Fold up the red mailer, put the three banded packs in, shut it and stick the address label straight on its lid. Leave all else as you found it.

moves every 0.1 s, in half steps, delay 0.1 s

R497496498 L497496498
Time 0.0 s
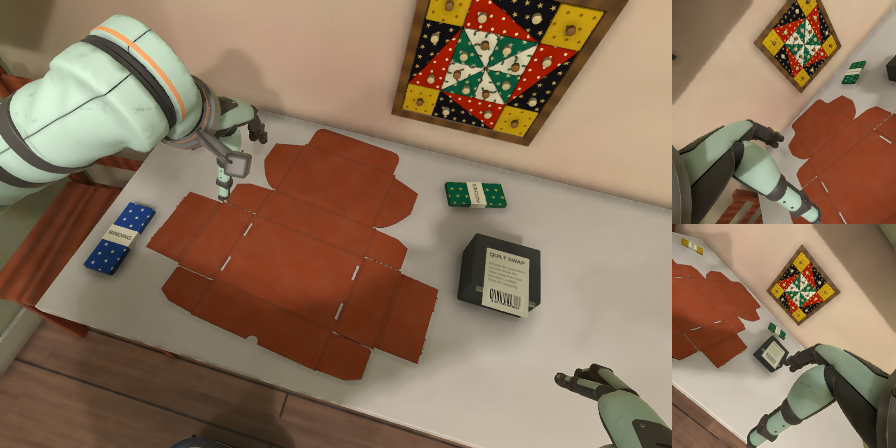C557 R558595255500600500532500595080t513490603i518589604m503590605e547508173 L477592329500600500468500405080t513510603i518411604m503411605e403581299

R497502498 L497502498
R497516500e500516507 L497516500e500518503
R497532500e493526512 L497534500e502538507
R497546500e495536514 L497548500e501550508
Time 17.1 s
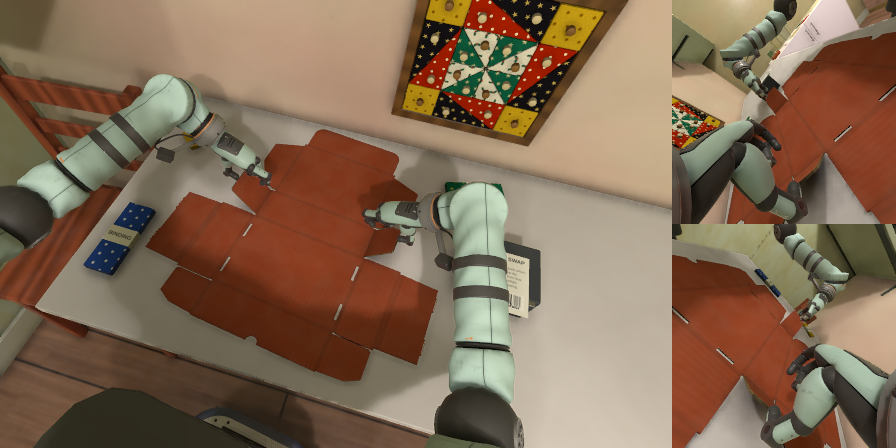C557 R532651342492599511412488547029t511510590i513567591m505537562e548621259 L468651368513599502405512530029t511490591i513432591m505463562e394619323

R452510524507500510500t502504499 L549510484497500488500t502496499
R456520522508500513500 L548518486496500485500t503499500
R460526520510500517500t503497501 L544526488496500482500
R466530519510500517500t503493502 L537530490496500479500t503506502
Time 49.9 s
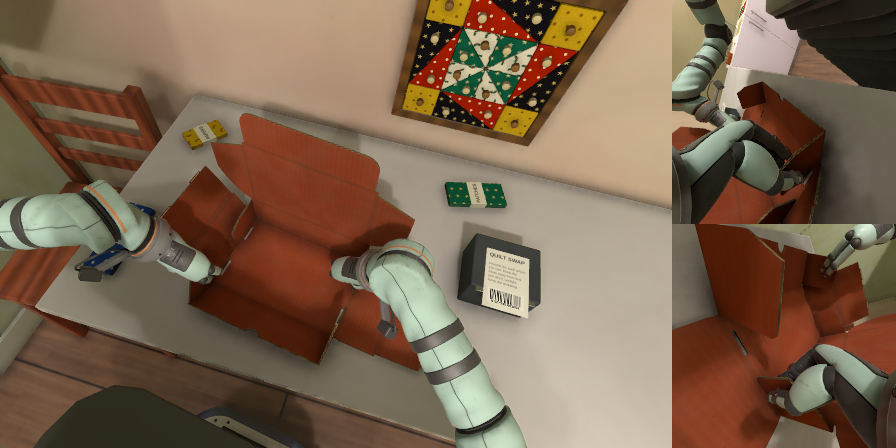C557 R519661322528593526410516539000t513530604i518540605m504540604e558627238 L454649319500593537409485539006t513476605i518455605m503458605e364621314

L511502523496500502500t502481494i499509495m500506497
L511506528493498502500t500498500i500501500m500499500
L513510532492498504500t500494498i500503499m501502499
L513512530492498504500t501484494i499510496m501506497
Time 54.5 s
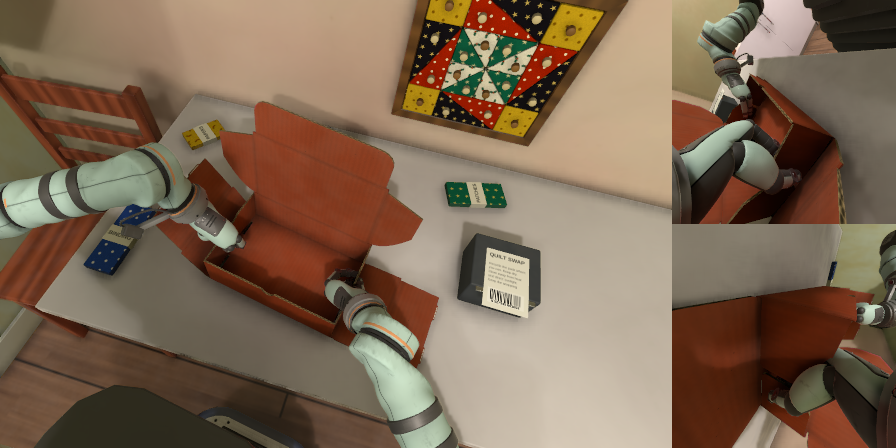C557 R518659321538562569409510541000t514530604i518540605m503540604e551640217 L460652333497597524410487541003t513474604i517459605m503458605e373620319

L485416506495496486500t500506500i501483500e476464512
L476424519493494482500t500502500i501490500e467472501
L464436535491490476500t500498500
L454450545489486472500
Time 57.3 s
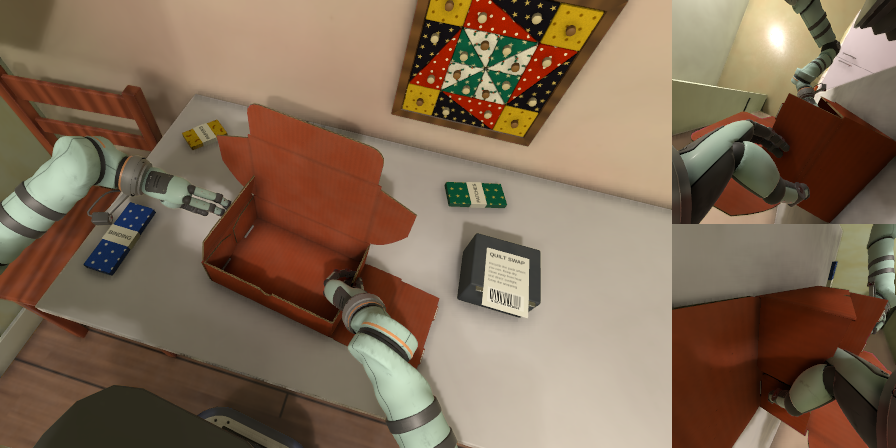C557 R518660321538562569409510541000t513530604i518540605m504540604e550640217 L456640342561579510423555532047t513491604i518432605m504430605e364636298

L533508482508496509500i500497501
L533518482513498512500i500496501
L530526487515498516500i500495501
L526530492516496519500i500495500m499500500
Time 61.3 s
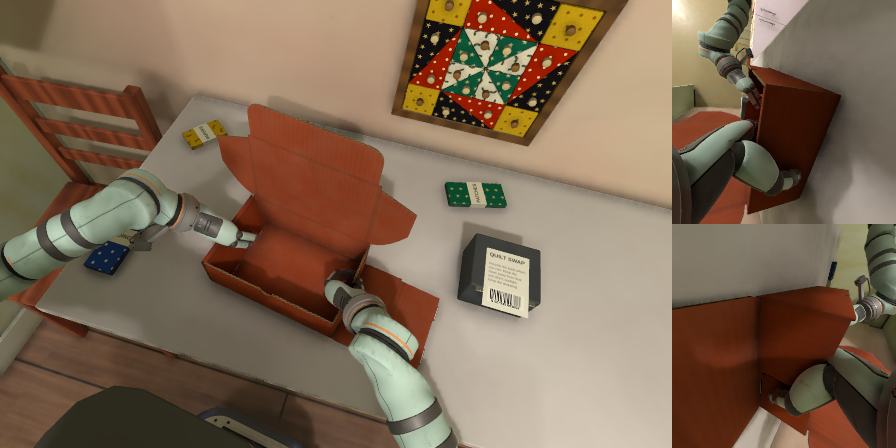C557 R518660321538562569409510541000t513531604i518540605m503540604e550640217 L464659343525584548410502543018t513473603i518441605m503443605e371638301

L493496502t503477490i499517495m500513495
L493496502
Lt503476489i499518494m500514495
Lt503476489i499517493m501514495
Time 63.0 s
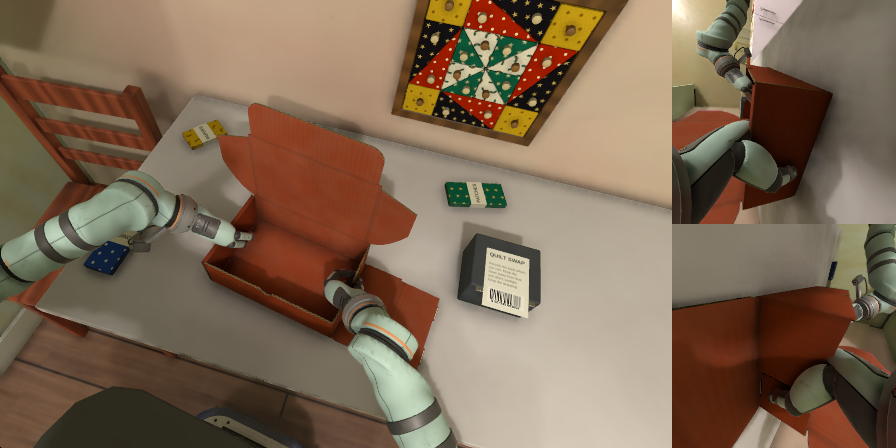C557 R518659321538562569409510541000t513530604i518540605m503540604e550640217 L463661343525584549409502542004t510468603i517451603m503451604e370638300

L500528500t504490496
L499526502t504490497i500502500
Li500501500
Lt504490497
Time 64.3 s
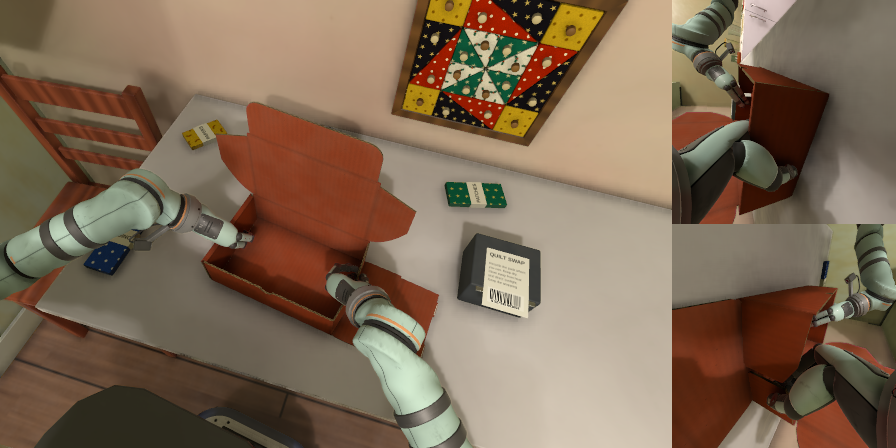C557 R518653321537567565409509541005t513526603i518543606m503544604e554637221 L462661344519585550409495542004t511467603i517450604m504450605e371638301

R511422488473502523500t500483501i500521500m500519501
R525438483477502528500i500516500m500515500 L498500499503500500500
R539454477483500532500t500494500e534464481
R549468471489500534500t500499500 L497500498501500496500
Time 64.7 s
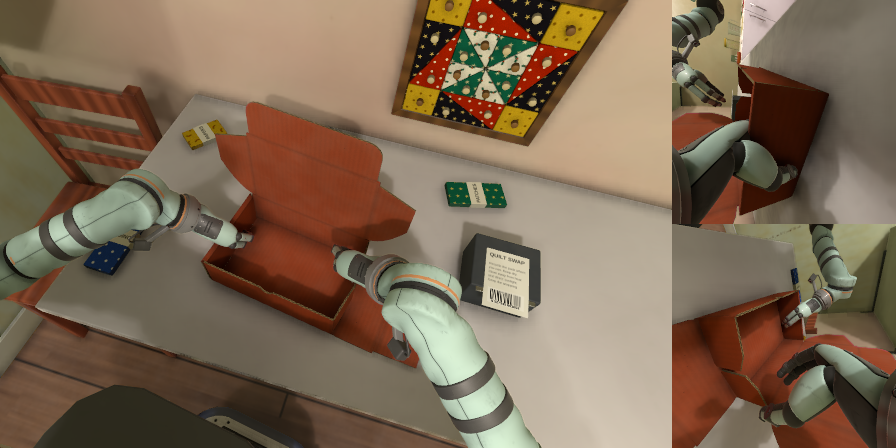C557 R520637318525583550409502542044t513509605i518566606m503566605e563624228 L462661344519584550409495542004t511467603i517450604m504451605e371638301

R551474468491500536500t500501500 L497500498499500494500
R553476469491500536500 L496500499500500493500
R551476471491500536500 L494500501500500493500
R549480471491500536500 L494500501499500492500t504477488
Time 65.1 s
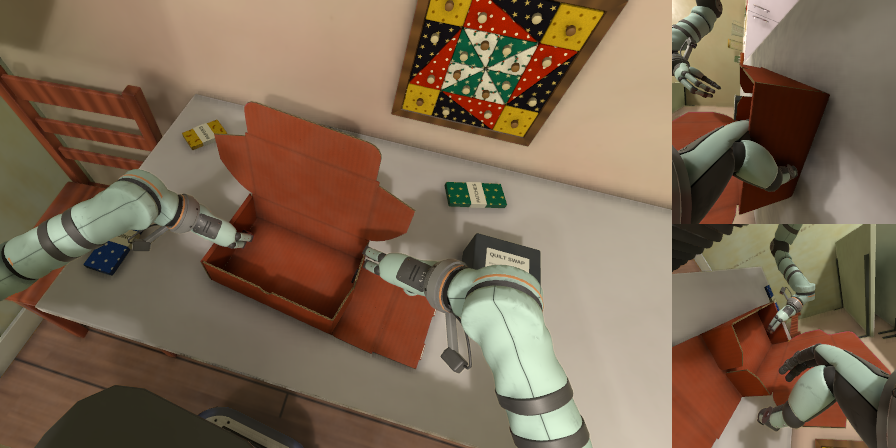C557 R531632311502590543411481542049t513508605i518570605m503569605e569619218 L462661344521584549409498542004t511467603i517450604m504451605e371638300

R547492473491498536500e497504473 L497500500497500490500
R545506476494494535500 L497500500497500490500
R541518478495492536500 L494500501500500490500
R540528480497492535500 L494500501500500490500
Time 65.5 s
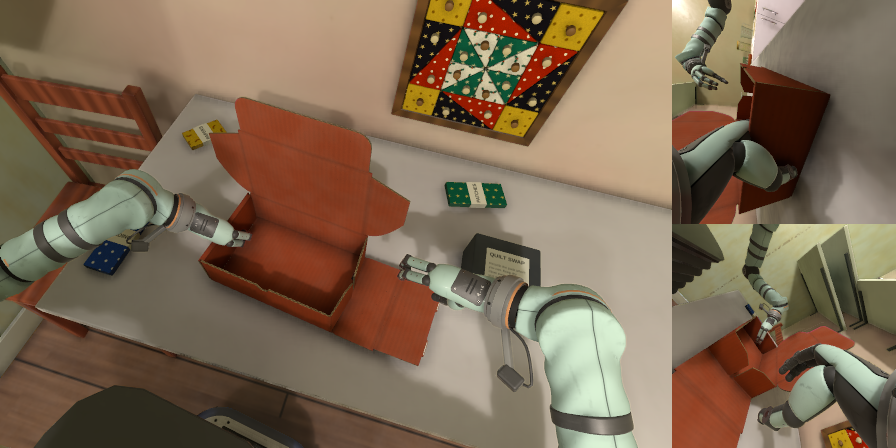C557 R541630305476589538419460542048t513509605i518570605m503570605e569619212 L462661344525585547409504542004t511467603i517451604m504451605e369638299

R539532481495492534500 L496500499499502492500
R536534482496492532500 L497500500497502490500
R528542486497494525500 L497500500499500492500
R516550492498496516500 L496500499500500493500
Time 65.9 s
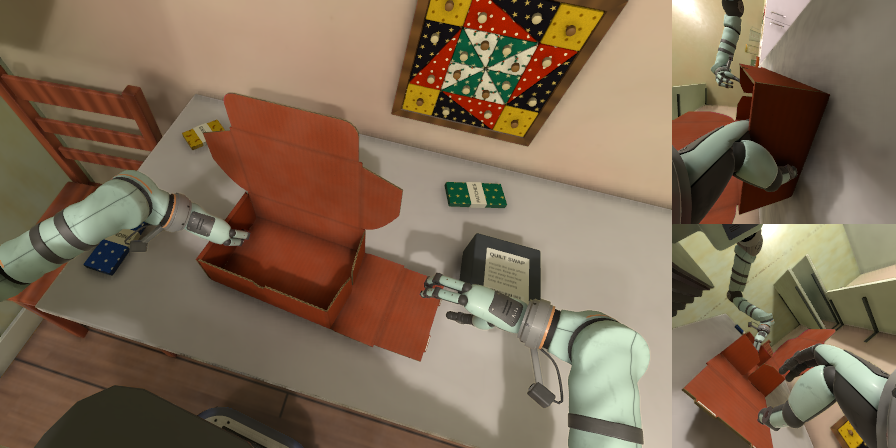C557 R549637301451580534430441539048t513509605i518570605m503570605e567623211 L462661344531584545410511542004t511467603i517450604m504451605e368639298

R506552495 L496500499500500493500
R500548497 L496500499499500494500
R497528498 Lt503477488
hold
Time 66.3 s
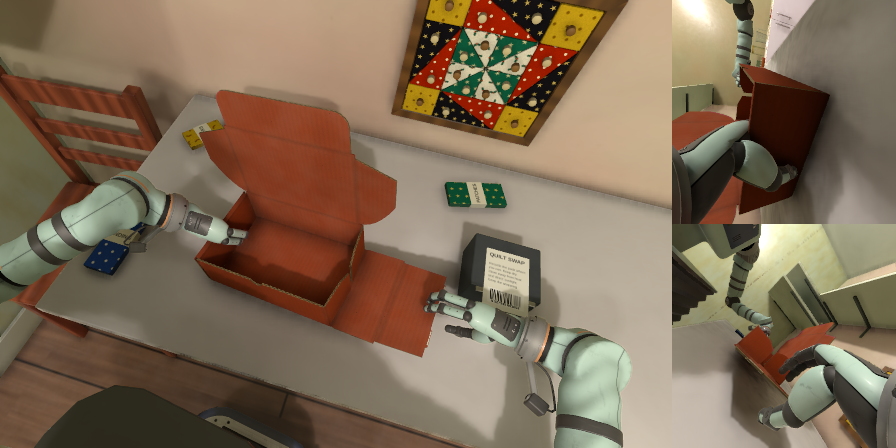C557 R552648300444576532434436538048t513509605i518570605m503570605e563627214 L461661344534584543410515541004t511467603i517450604m504451605e367639297

L498500499
hold
R498496503
R490490513
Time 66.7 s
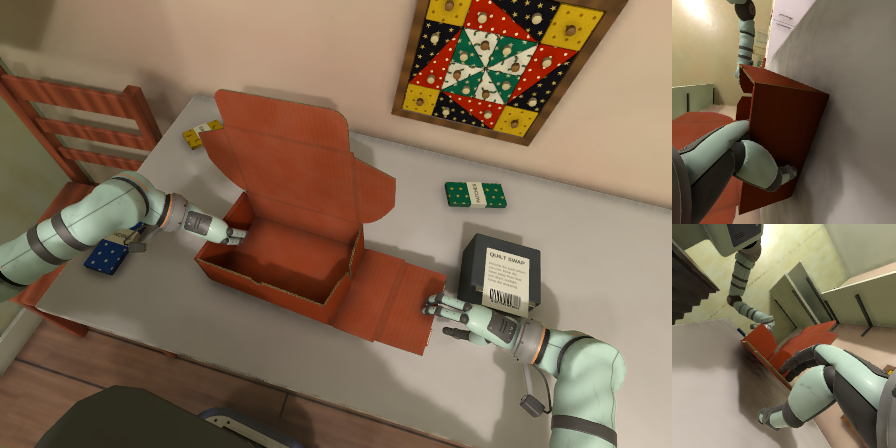C557 R552650299444577532433436538048t513509605i518570605m503570605e563628213 L461661344534584543410515541004t510467603i517450604m504451605e367639297

R482484521500498500500
R474484521
R471488519500498500500
R472492514
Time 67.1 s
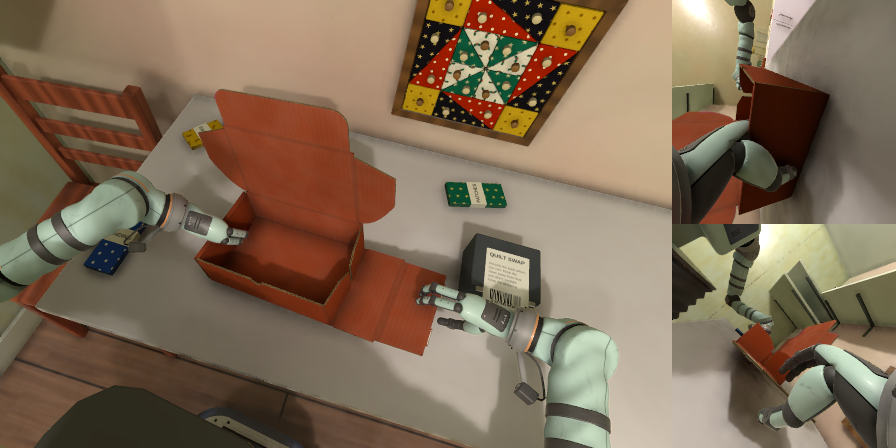C557 R548648303444577531433436537048t513509605i518570605m503570605e563628217 L461661344534584543410515541004t510467603i517450604m504451605e367639297

R473494510
R474484508498500499500 L502500497507500508500
R473474510498500496500 L505500496511500518500
R472470511498500496500 L506500495515502524500
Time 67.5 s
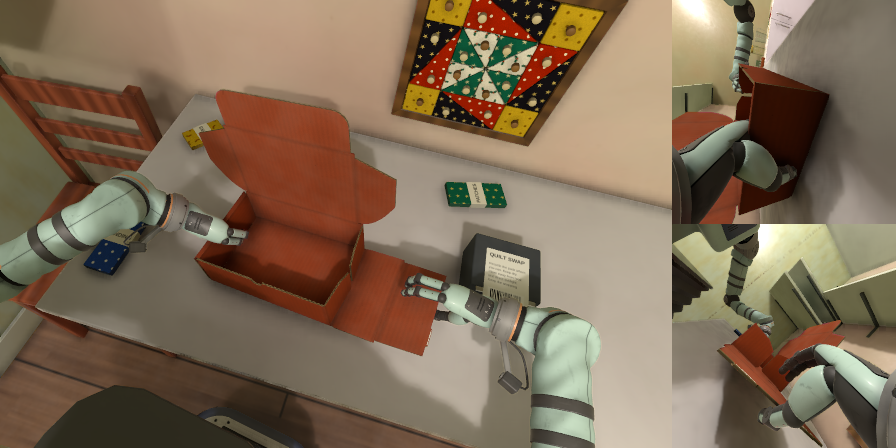C557 R543646306444577531432436538048t513509605i518570605m503570605e562629218 L461661344532584544410512541004t510467603i517450604m504451605e368639297

R470472510496500495500 L506498495513502522500e521498518
R470472510498500493500 L505498496508500513500
R468470513498500493500t500501500
R450462520492500487500
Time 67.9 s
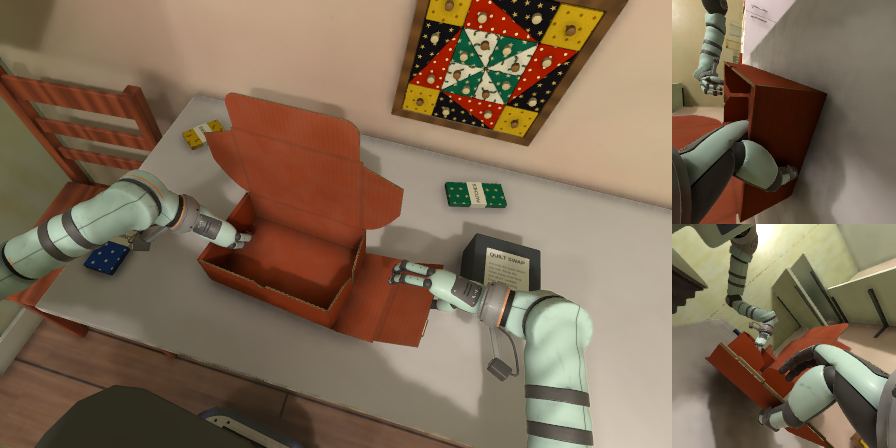C557 R537640309448580529430440539049t513508605i518570605m503570605e563627219 L462661344519584550409496542004t511468603i517451604m504452604e371638301

R431460529487500478500 L498498499502500501500
R421464533486500475500t500502499
R417472535489500477500 Lt502479490i500510496m500507497
R417482535490500480500t501504500 Lt501484493i501506498m500505498
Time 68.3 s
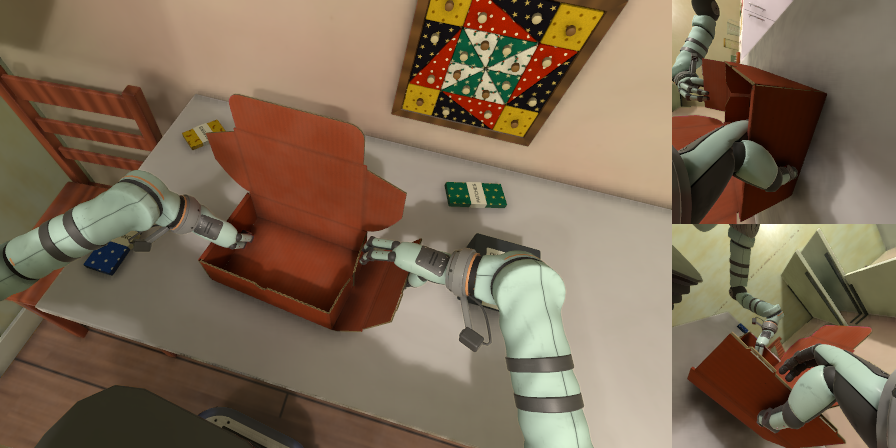C557 R524633315460589521422455543050t512507604i518570605m503570605e566622228 L462661344519584551409495542004t511468603i517451604m504452604e371638301

R425490531492500484500
R474490508498500493500
R529484484502500504500
R565478469506500509500 Lt501481491i499508497m500507497
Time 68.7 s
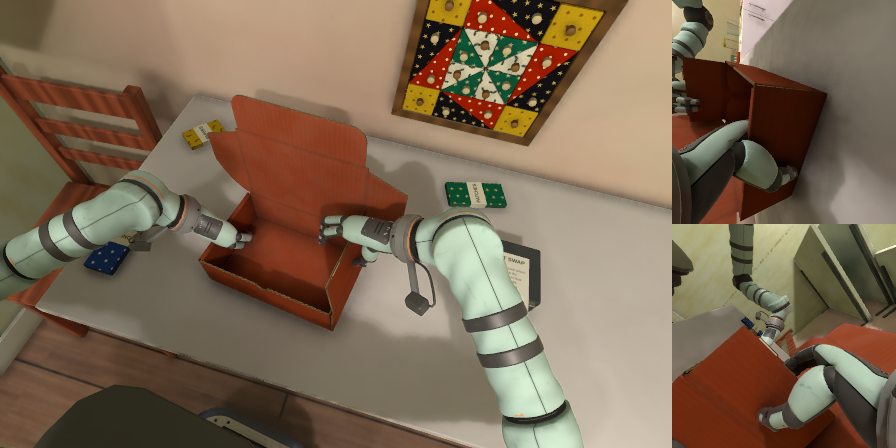C557 R511631321471594516417467546048t513509604i518570605m503570605e565617238 L462661344519584551409495542004t511468603i518450604m503451604e371638301

R576476464506500512500 Lt501478490i499510496m501508497
R569478467506500512500 Lt501481491i499508497m501507497
R556482472506500509500t500501500 Lt501484493i500506498m501506497
R531488485t499500500 Lt501483492i500507497
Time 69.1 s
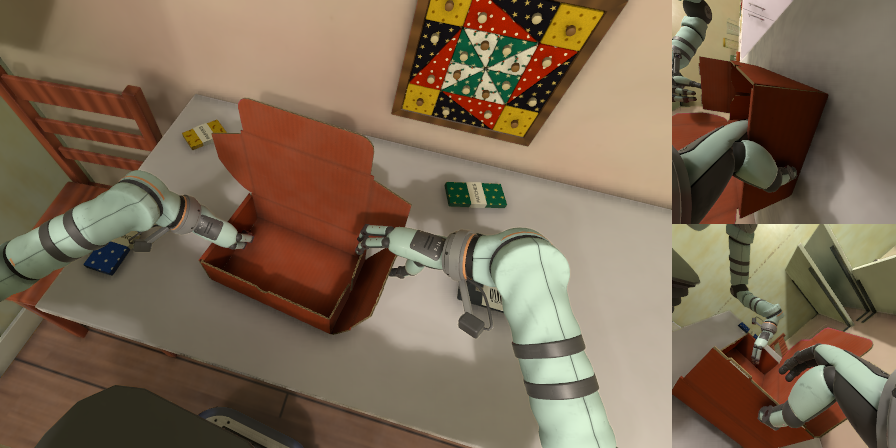C557 R526627314463591520420458544047t513510604i518570605m503570605e569616228 L462661344519584551409495542004t510468603i517450604m504451605e371638301

R509494494t500499500 Lt501484493i500506498
hold
hold
Rt500499500
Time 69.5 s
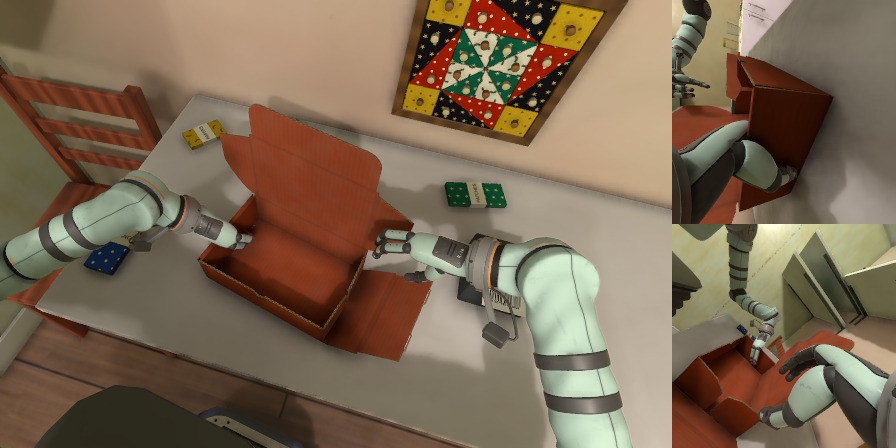C557 R530625312462590521421456544048t513509604i518570605m503570605e570615225 L462661344519584551409495542004t510467603i518450604m504450604e371638301

R498498499
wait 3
R514506481504508498500t500506500i500494500m500495500
R532518464508516496500t500511500i500489500m500489500
R545528449512520494500t500507500i499495500m500498500 L497498498t503483493i499507498m500508497
R553532439513524492500t499500500m500500501 Lt502484493i499506498m499507497
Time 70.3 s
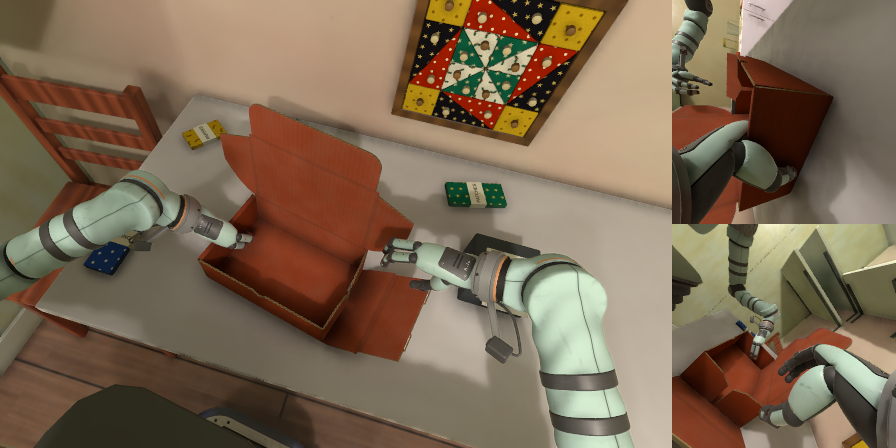C557 R534628309465590526423456547039t513514604i518565605m503565605e571617218 L462661344519584551409495542004t510467603i518450604m504450604e371638301

R555534436513526492500t500503500i500497500m500497500e477526401 Lt503483493i500507498m500508497
R551538441513526492500t500508498i500494499m500496499 Lt503484493i500506498m500507497
R540548453512522497500t502519495i500487497m500493498
R527556467512518504500t500501500i500499500m500498500
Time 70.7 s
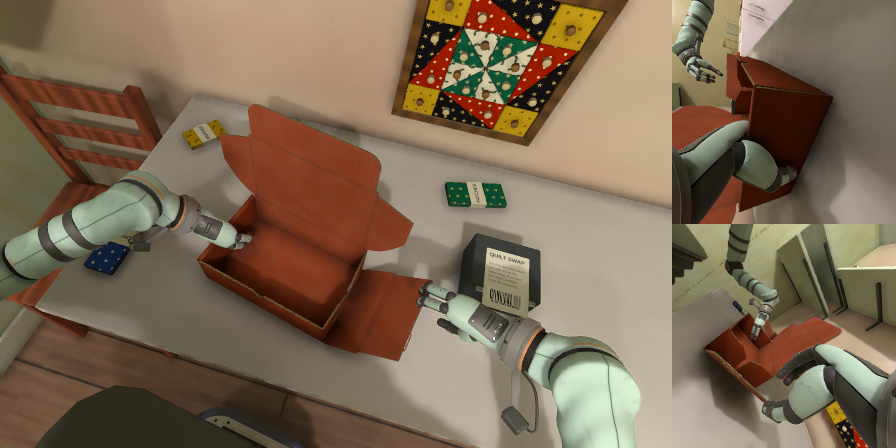C557 R546636296476588541431455556029t513519604i518560605m503561605e566622196 L462661344519584551409495542004t510468603i518451604m504450605e371638301

R511560486512510507500t500505500i500497500m500497500
R497554498511504508500t499492502i500505501m500500501
R494530501i500503501
Ri500503501 Lt503482492i500507497m500508497
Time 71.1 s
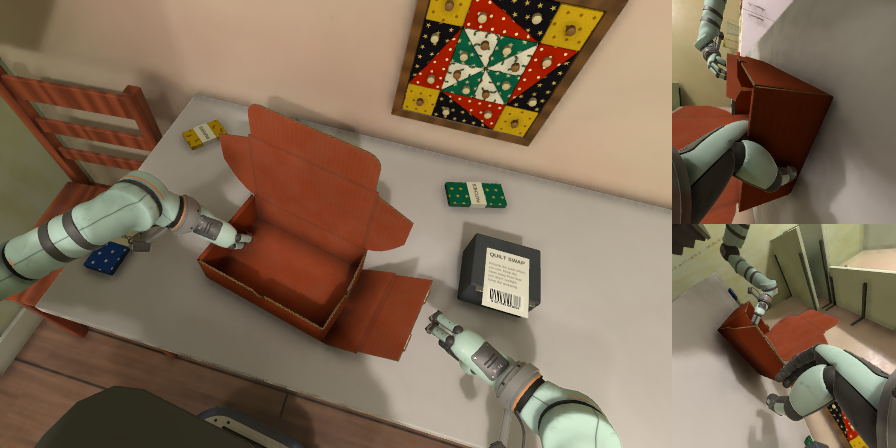C557 R550648292476582551439446558019t513526603i518556604m503558605e555632189 L462661344519584551409495542004t510468603i518451604m504450604e371638301

Rt500497501 Lt503480491i499509497
Lt503484493i500506498m500507497
R494498501500500500500t500497500i500503500m500503500
R480506510502498504500t500491500i500508500m500509500
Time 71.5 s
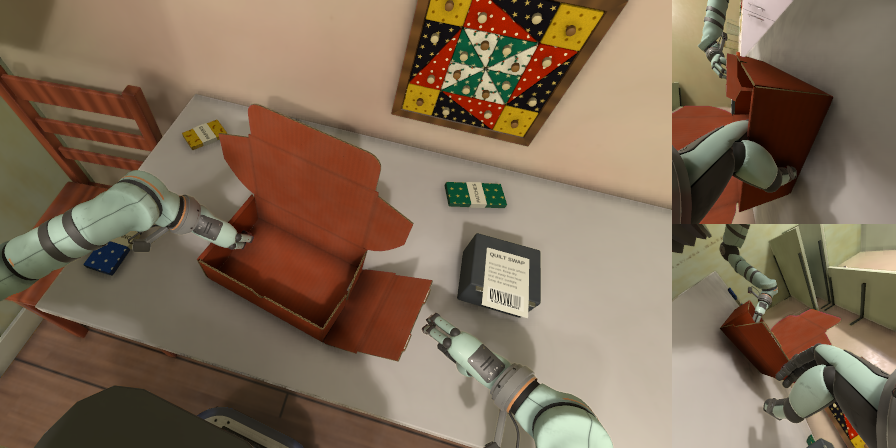C557 R549650292476582552439446557026t513520605i518559605m503559605e554633189 L462661344519584551409495542004t510468603i518451604m504450605e371638301

R463510520504494505500t500489500i500510500m500511500 Lt503482493
R459490522505492504500i500508500 Lt503483493
R460466520503490502500 Lt503481491i499507497m500508496
R460458520503490502500m500502500 Lt504478489i499509496m500509496
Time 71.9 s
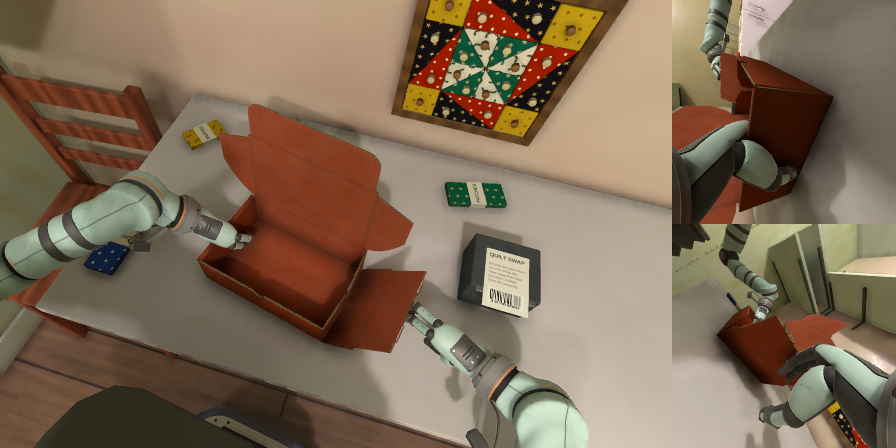C557 R542649296471580552438442553047t512510605i518569605m503569605e553635193 L462661344519584551409495542004t510468603i518451604m504450605e371638301

R456458522504490501500 Lt504480491i499508497
R451466526505492496500 Lt503484493i499505498m500507497
R447474528506492495500
R448482526506492495500
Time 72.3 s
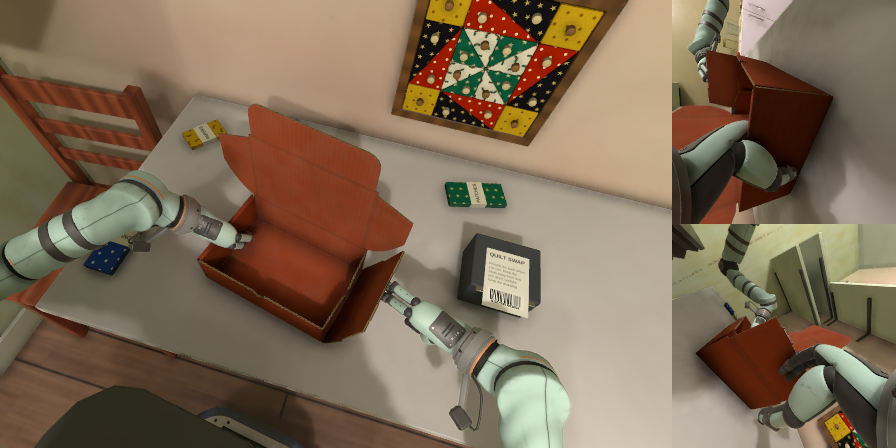C557 R532642302468579553434442547048t513509605i518570605m503570605e555635199 L462661344519584551409494542004t510468603i517451604m503450604e371638301

R451486526506494495500 Li500506498
R453490523505496494500
R457494521502498494500m501501500
R462496517502500494500m501500500
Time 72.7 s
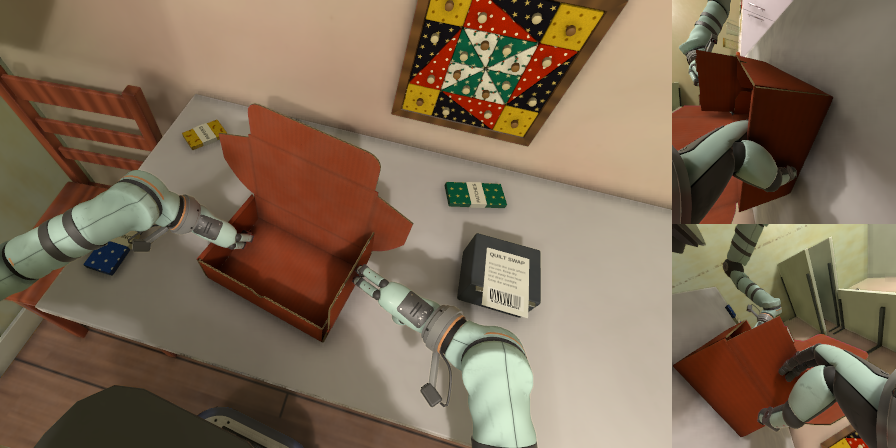C557 R522640308469578554429443542048t513508605i518569605m503570605e555636206 L462661344519584551409494542004t510467603i517450604m503450604e371638301

R466500515502502491500e487514520
R466508515500504487500 Lt503482492
R465516517498504483500i501504500m499500500 Lt504479490i500508497m501508496
R468522516496504479500i501505500 Lt504477488i500510496m501509496
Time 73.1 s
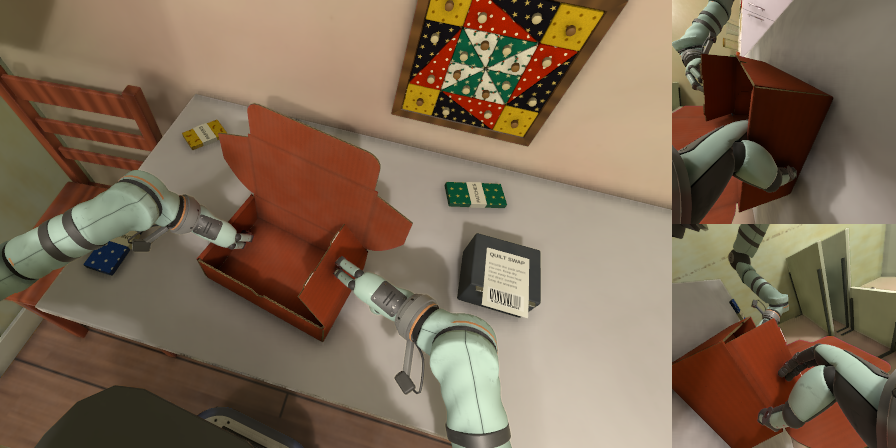C557 R515641312477580555426449544047t513508605i517566605m504570605e553639210 L462661344518584551409494542004t510468603i518451604m503451604e371638301

R475528517495504476500i501506500 Lt505475488m501510496
R484532515495502474500i500505500 Li499510496
R490530513493500475500i500504500
R496526509494498478500
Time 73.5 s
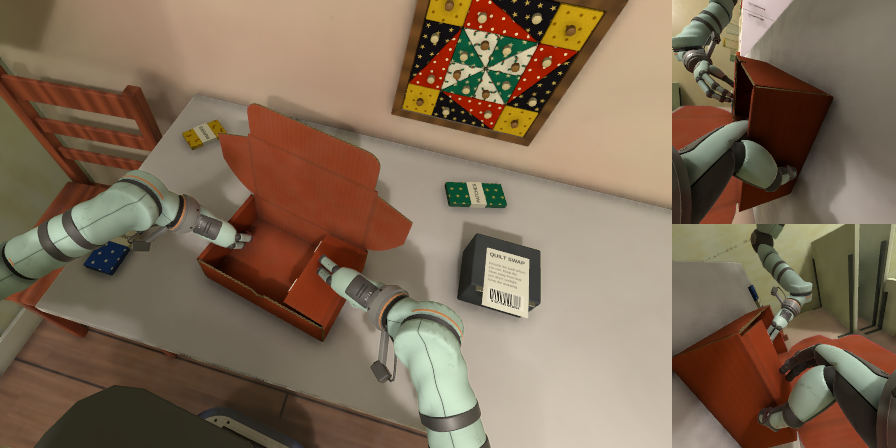C557 R511648315493585552419465547050t513508605i518572605m503570605e551640216 L462661344519584551409495542004t510467603i518451604m504451605e371638301

R500522507494496481500i501500500
R500514503497498488500i500498500
hold
Ri500497500
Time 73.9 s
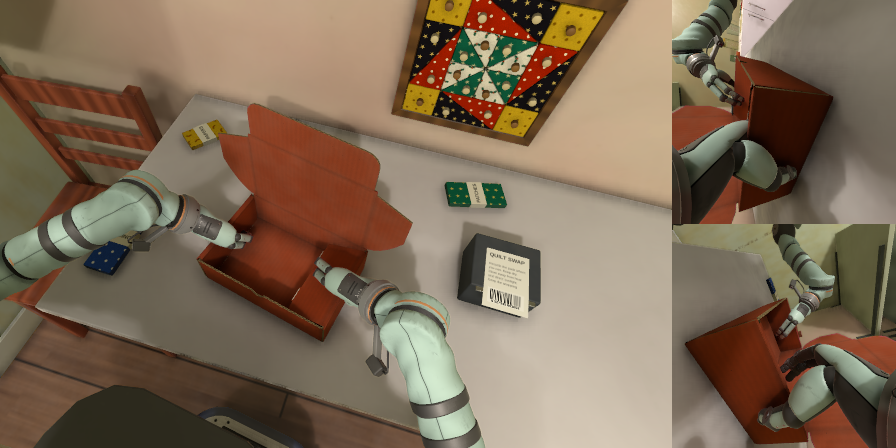C557 R511652317501587549415475546051t513508605i518573605m503570605e552639220 L462661344519584551409495542004t510467603i518451604m504451605e371638301

R501498498i500496501
R501498498498500499500t500503500i500498501m500497500
R497504500499500494500t500505500i500499500m500495500
R496510502501500488500i500501500
R496512502501502486500t500499500m500495500
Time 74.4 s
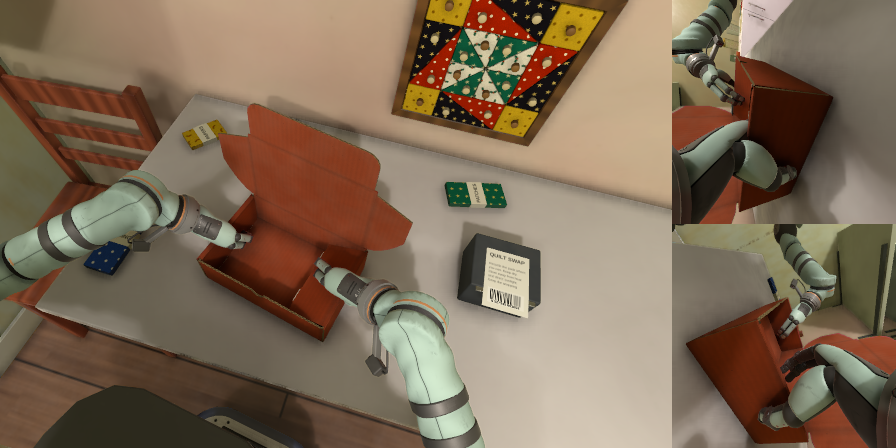C557 R511653317503587549414477546047t513510605i518573605m503568605e551639220 L462661344519584551409495542004t510467603i518451604m504451605e371638301

R499512502499502484500t501507499i500495500m501499500
R503512500498500486500m501499500
R503512500500500487500
R503512500501502486500t501507500i500495500m500497500
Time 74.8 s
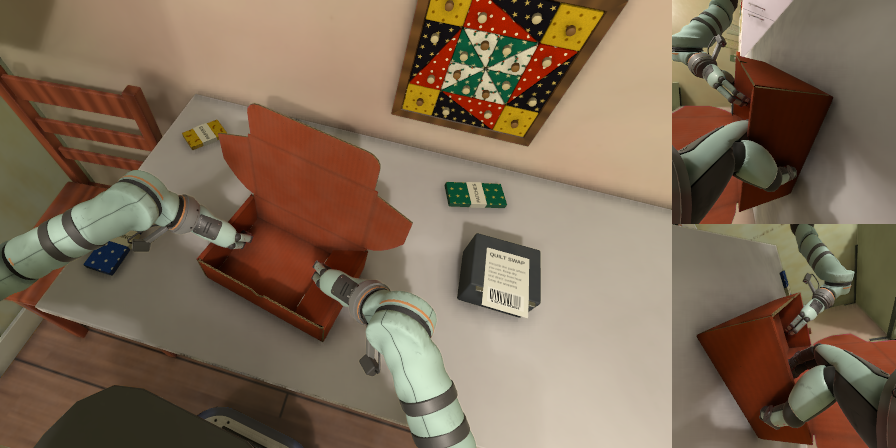C557 R511655317512587549413486547043t512512604i518571605m503566605e551639221 L462661344519584551409495542004t510467603i518451604m504451605e371638301

R503512500501502486500t501508500i500495500m500496500e489508502
R501512498500500487500t501509499i500494499m500496499e489506502
R501512498500500487500t500510498i500493499m500496499
R501508498t501511498i500493499m500496499
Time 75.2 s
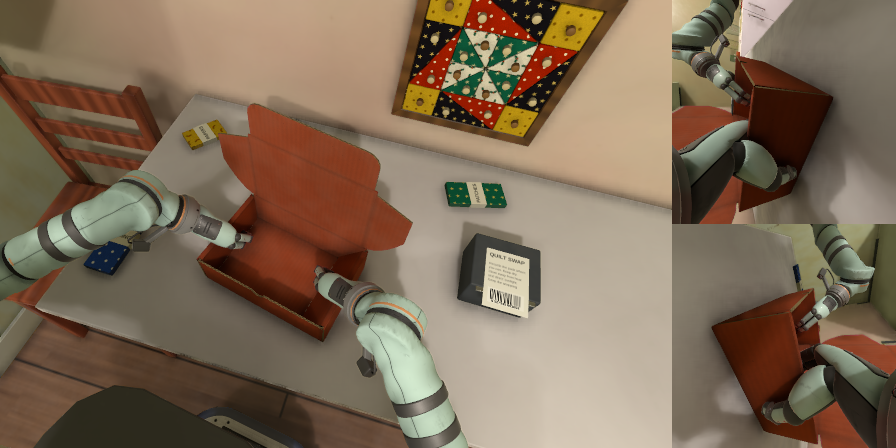C557 R512658317522585549412495548035t512516604i517566605m504563605e549640222 L462661344519584551409495542004t510467603i518451604m504451605e371638301

R502502497500500497500t501511498i500494500m500496500
R504500498t502512498i500494500m500496500
Rt502513498i500493500m500495500
R502498497t502513497i500493499m500495499
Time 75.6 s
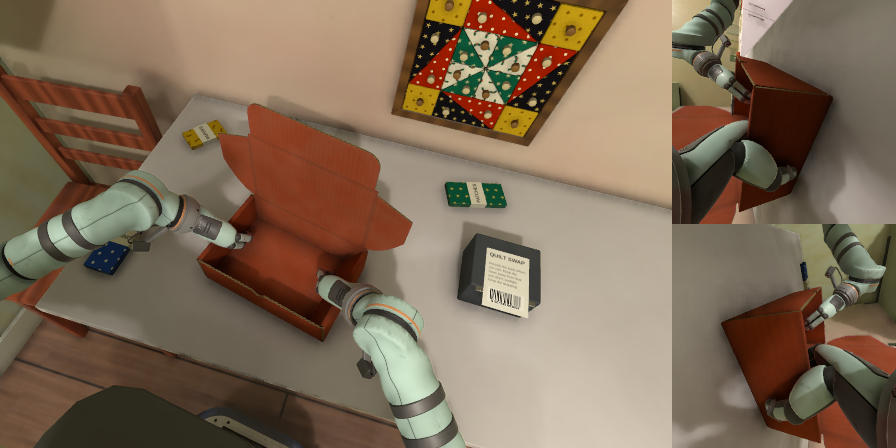C557 R513659317525584548412498548027t512521603i517562605m504559605e549640221 L462661344519584551409495542004t510467603i518451604m504451605e371638301

R502498497t502515497i500492499m500494499
R501498498t503515496i500492498m500494498
R502498497t503516496i500490498m500493498
R502498497t503517495i500489497m500492498
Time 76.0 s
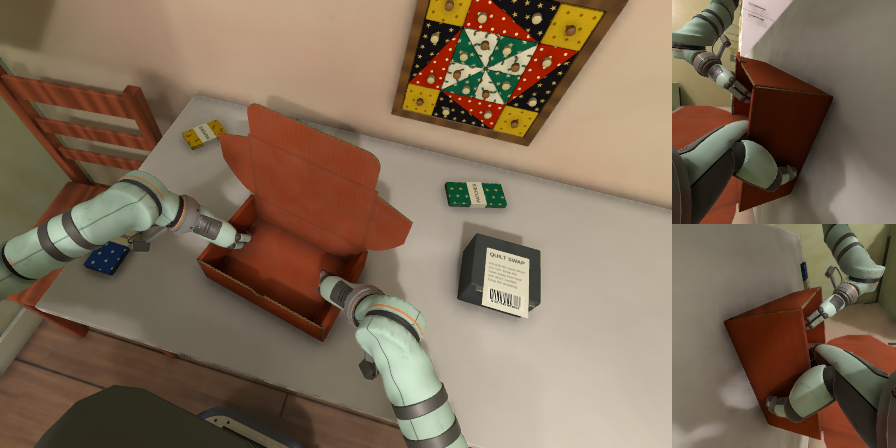C557 R514659316525584548412498548021t512524603i518559605m503557605e549640221 L462661344519584551409495542004t510467603i518451604m504451605e371638301

R504498498t503518495i499488497m500491498
R505498496t503519493i499487496m500490497
Rt503519493i499486496
R505500496
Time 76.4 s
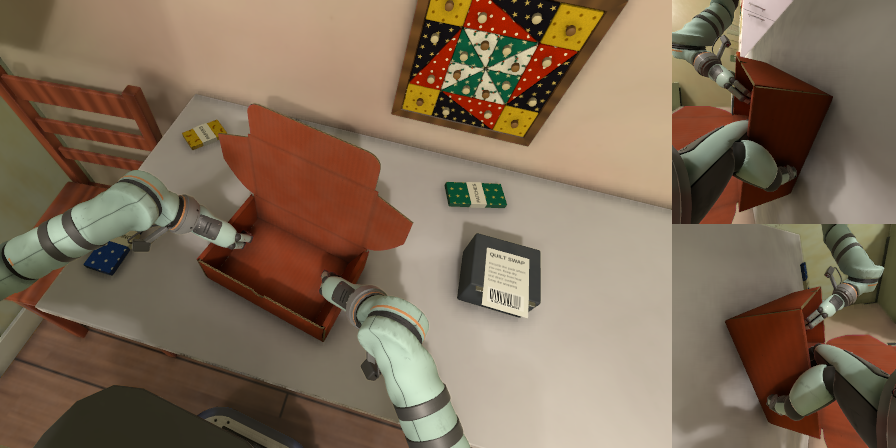C557 R514659316525584549412498548019t512526604i517559605m503557605e550640220 L462661344519584551409495542004t510467603i518451604m504450605e371638301

R506498495t503520492i500485495m501488495
R506498495
R508498496t503521492i500483495m501487495
R508498496t503522491
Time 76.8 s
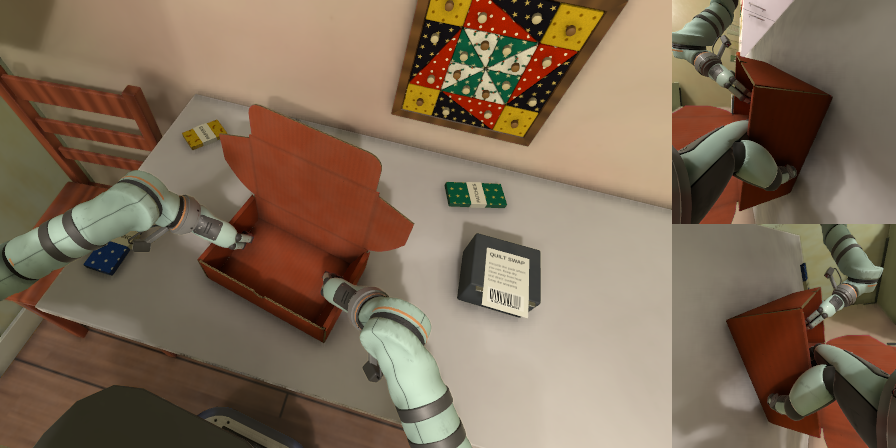C557 R515659316524584549412498547018t512527603i518559605m503557605e550640220 L462661344519584551409495542004t510466603i518450604m504450605e371638301

R506496495t503523490i499482494 Lm500512494
R505496496i499482494m500486495
R505496496
Rt504523490i500482494m500486495
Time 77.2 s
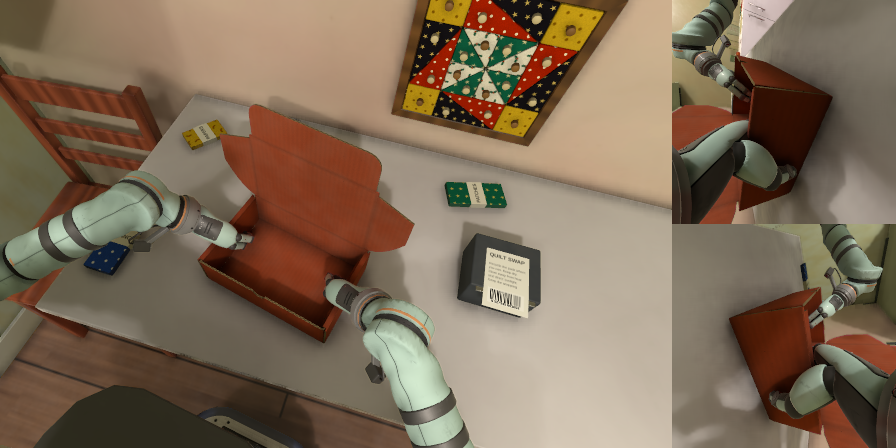C557 R516659315524584549412498547010t512531602i517555604m504554604e551639219 L462661344519584551409495542004t510466603i518450604m504450605e371638301

Rt504522490i500484494m501487495
Rt504522489i499485494m501487494
Rt504524488i499484493m501486494
Rt504525487i499483493
Rt504526485i499482492m501485493
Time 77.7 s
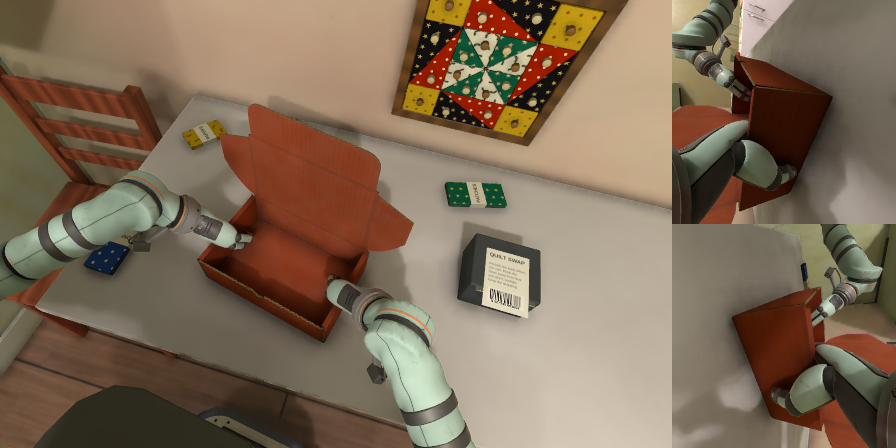C557 R516659315525584548412498547003t513534602i517550603m503550604e551639219 L462661344519584551410495542004t510466603i518450604m504450605e371638301

R501498498t504524487i498484493m501487494
R501504498t503519491i497487495m500489495
R500510497t501516493i496490496m499491496
R498518499t501513495i499492497m500492497
